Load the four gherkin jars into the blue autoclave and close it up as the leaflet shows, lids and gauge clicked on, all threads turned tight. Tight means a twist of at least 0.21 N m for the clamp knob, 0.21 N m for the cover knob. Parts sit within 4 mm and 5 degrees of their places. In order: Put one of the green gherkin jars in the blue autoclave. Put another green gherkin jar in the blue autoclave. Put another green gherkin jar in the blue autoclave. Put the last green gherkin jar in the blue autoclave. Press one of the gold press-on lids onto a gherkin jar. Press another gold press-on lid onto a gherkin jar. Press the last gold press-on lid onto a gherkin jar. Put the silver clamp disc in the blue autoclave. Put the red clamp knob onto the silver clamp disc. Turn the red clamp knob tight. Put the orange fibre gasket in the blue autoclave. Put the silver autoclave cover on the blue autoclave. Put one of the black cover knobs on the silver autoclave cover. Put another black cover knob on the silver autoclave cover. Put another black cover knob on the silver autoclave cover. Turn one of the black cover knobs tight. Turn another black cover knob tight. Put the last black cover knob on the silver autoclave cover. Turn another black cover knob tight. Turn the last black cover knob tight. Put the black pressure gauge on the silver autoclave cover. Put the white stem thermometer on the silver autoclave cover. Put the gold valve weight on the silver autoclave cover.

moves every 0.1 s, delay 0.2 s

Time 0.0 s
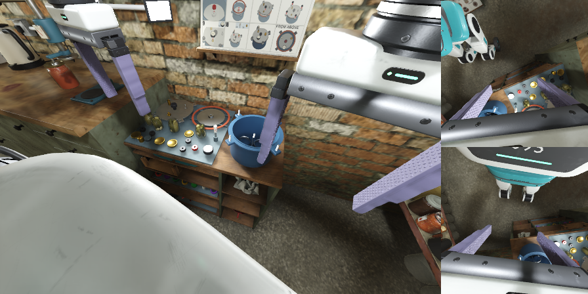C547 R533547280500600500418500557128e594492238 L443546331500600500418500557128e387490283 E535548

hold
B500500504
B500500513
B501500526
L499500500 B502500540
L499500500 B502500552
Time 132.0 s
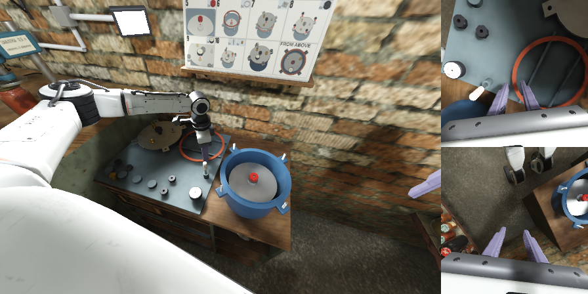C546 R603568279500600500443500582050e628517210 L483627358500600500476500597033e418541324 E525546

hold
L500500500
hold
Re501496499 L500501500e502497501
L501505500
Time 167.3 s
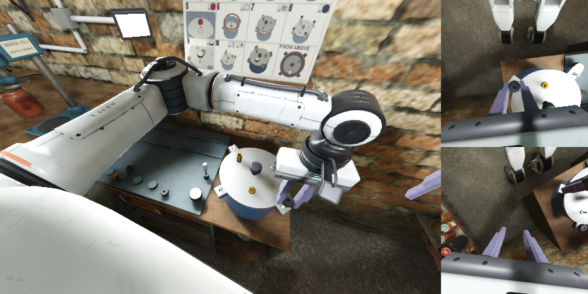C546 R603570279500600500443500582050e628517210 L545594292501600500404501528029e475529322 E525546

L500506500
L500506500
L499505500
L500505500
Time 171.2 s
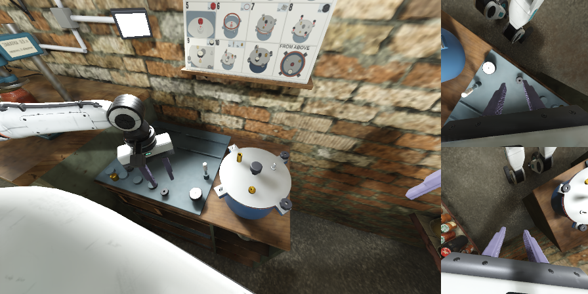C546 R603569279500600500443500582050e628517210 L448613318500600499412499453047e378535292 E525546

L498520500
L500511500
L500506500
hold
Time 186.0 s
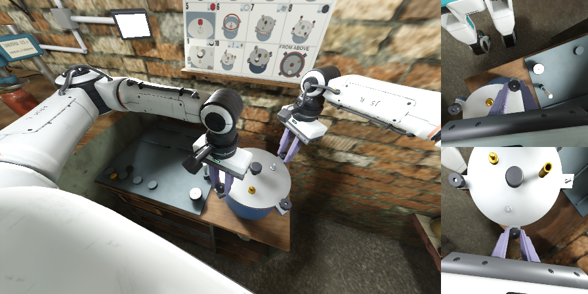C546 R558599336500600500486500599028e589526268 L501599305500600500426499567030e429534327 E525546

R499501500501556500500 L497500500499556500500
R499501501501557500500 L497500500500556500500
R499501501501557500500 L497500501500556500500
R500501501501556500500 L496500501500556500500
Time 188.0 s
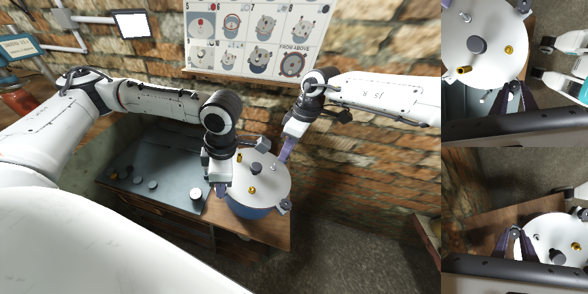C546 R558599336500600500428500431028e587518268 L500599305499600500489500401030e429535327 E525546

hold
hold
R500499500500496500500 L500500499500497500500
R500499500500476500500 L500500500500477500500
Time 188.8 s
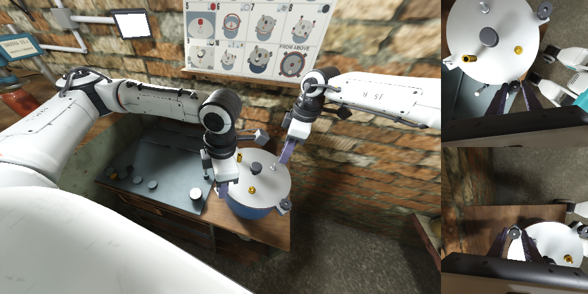C546 R557600336500600500474500404039e588520268 L500599305500600500541500409040e429535327 E525546

R500500500500444499500 L500501500500443500500
R500500501500443500500 L500500500500444500500e500498500
R500500500500443500500 L500500500500444500500
R501500500500444500500 L500500500500444500500
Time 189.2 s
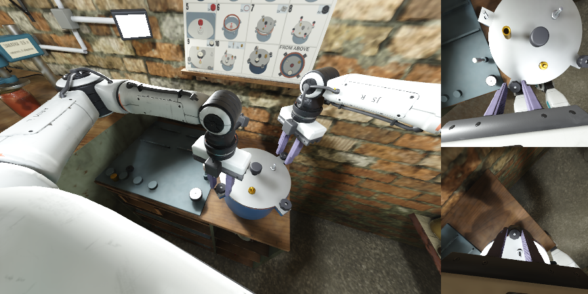C546 R557600336500600500555500416039e588522268 L500600305500600500596500471040e429535327 E525546

R500500500500444500500 L500500500500443500500
R500500500500444500500 L500500500500443500500e501498500
R500500500500444500500 L500500500500444500500
R500500500500444500500 L500500500500444500500
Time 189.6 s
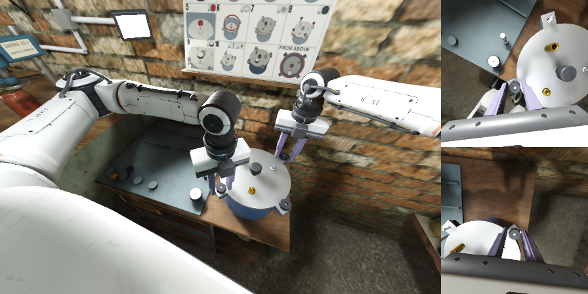C546 R558600336500600500597500475039e589524268 L500600305500600500590500543040e429536327 E525546

R500500500500443500500 L500500500499444501500
R500500500500443500500 L500500500499444500500e500497500
R500500500500444500500 L500500500500444500500
R500500500500444499500 L500500500500443500500
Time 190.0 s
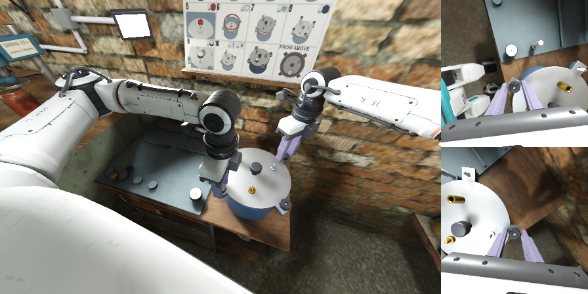C546 R558600336500600500583500556039e590525268 L500600305500600500528500596040e429535327 E525546

R500500500500444499500 L500500500500443501500
R499500500499444500500 L500500500500444501500
R500500500499443500500e499499500 L500500499500444500500
R500500500500443500500 L500500500500444500500
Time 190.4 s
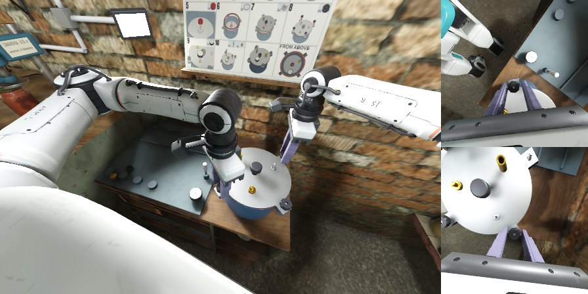C546 R558599336500600500503500600039e590527268 L500599305499600500438499578040e429534327 E525546

R500500500500444500500 L500500500500444500500e498496501
R500501500500444500500 L500500500500443500500
R500500500500444500500 L500500500500443500500
R500500500500444500500 L500500500500444500500
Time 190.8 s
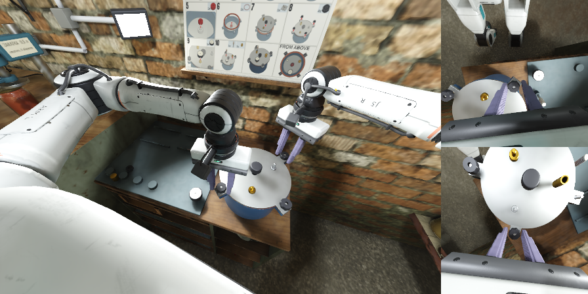C546 R558599336500600500427500568039e590527268 L500599305499600500400499505040e429533327 E525546

R500500500500447499477 L500500500500448500476
R500500500500467499500 L500500500500467500500
R500500500500488500500 L500500500500488500500
hold
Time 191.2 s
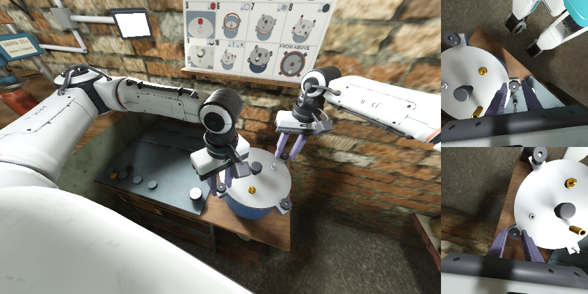C546 R558599336500600501400500507039e590528268 L500599305499600500418499442036e429534327 E525546

hold
hold
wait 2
R500500500500524500500 L500500500500523500500
R500500500500547500500 L500500500500547499500e499497500
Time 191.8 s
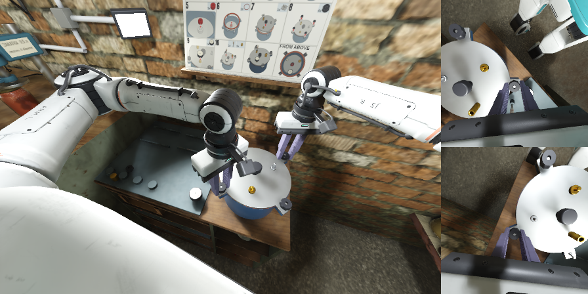C546 R558599336500600501400500503028e590528268 L500599305499600500421500439030e429534327 E525546

R500500500500556500500 L499500500500556499500
R500500500500556500500 L499500500500556500500
R500500500500556500500 L499500500500556500500
R500500500500556500500e499495500 L499500500500557500500
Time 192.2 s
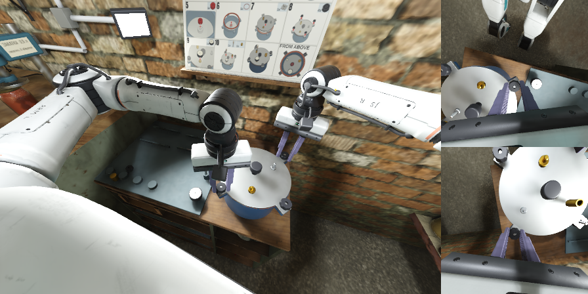C546 R558599336500600500430500571028e590527268 L500599305500600500400500510030e429534327 E525546

R500500500500557500500 L498500500500557500500
R500500500500557500500 L498500500500556500500
R500500500500556500500 L498500500500556500500e497498500
R500500500501556500500 L497500500500557500500
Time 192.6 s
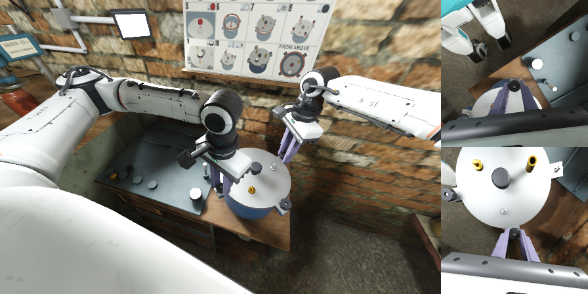C546 R557600336500600500507500600028e589526269 L501599305500600500441500581030e429535327 E525546

R500500500501557500500 L497500501499557500500
R500500500501557500500 L497500501500556500500
R500500501501556500500 L497500501500556500500
R500500501501556500500 L497500502500556500500e498497500
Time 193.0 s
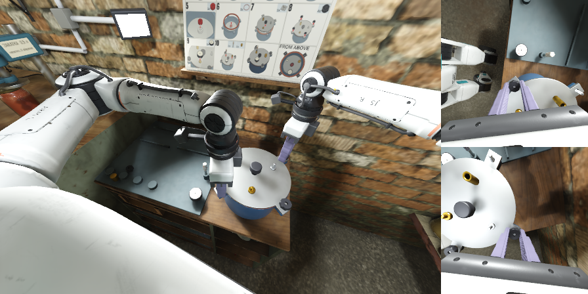C546 R558600336500600500580500561028e589525269 L501599305500600500522500597030e429535327 E525546

R500500501501556500500e499492500 L497500502500556500500
R500500500501557500500 L497500502500556500500
R500500500501557500500 L498500502501556500500
R500500500500556500500 L498500503501556500500
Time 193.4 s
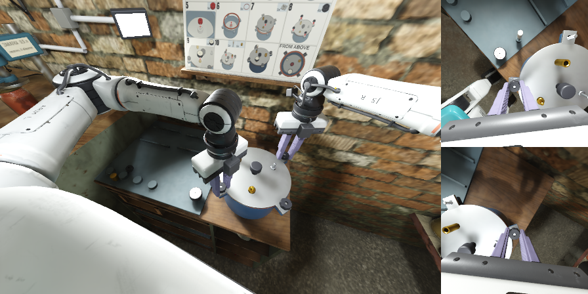C546 R558600336500600500600500492028e589524269 L501599304500600499582500557030e429534327 E525546

R500500501500556500500 L498500503501556500500
R500500501500557499500 L498500503501556500500
R500500500500557499500 L499500503501556499500
R500500500500556500500 L499500503501556499500e497497500
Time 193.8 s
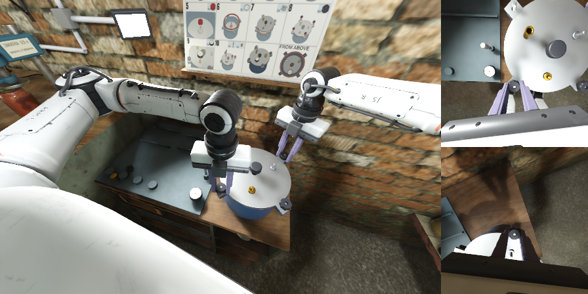C546 R558600336500600500551500414028e588522269 L500600304499600499594500466030e429535328 E525546

R500500500500556499500 L499500503501557499500
R500500500500556499500 L500500502500557499500
R500500500500556500500 L500500502500556499500
R500500500500553500511 L500500502500552499510e497498500
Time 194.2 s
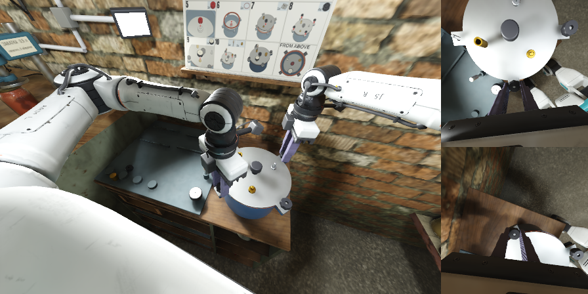C546 R558599336500600500480500402028e588520268 L500599304499600500546500411030e429534327 E525546

R500500500500533500500 L500500502500533499500
R500500500500512500500
L500500501
hold
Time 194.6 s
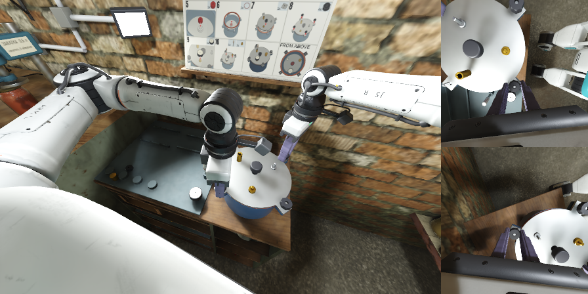C546 R558599336500600500427500432036e587518268 L500599305499600500487500401040e429533327 E525546

hold
R500500500500496500500 L500500500500496500500
R500500500500480500500 L500500500500477500500
R500500500500462500500 L500500500500455500500
